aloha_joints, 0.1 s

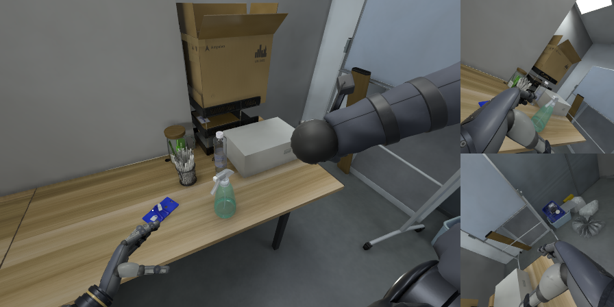R joints -15 130 14 142 62 -99 -136, 425 -435 446, 85 -40 -35, -50 -82 -29, 96, tips 15 -12 123, 21 106 124, 4 106 125, -13 107 122, -28 104 102. L joints -12 20 -14 119 82 -31 10, 424 33 218, 7 -98 -21, -98 -2 -22, 96, tips 15 12 123, 21 -106 124, 4 -106 125, -13 -107 122, -28 -104 102. Torso joints 736. Camera 129 -35 710, 72 -32 -62, -41 -91 0
[-0.207, 0.352, -0.246, 2.085, 1.424, -0.543, 0.174, 1.00, 0.015, 0.012, 0.123, 0.021, -0.106, 0.124, 0.004, -0.106, 0.125, -0.013, -0.107, 0.122, -0.028, -0.104, 0.102, -0.263, 2.265, 0.245, 2.476, 1.077, -1.722, -2.376, 1.00, 0.015, -0.012, 0.123, 0.021, 0.106, 0.124, 0.004, 0.106, 0.125, -0.013, 0.107, 0.122, -0.028, 0.104, 0.102, 0.736]

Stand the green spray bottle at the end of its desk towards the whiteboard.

[-0.207, 0.352, -0.246, 2.085, 1.423, -0.542, 0.174, 1.00, 0.015, 0.012, 0.123, 0.021, -0.106, 0.124, 0.004, -0.106, 0.125, -0.013, -0.107, 0.122, -0.028, -0.104, 0.102, -0.226, 2.233, 0.164, 2.464, 0.916, -1.613, -2.499, 1.00, 0.015, -0.012, 0.123, 0.021, 0.106, 0.124, 0.004, 0.106, 0.125, -0.013, 0.107, 0.122, -0.028, 0.104, 0.102, 0.736]
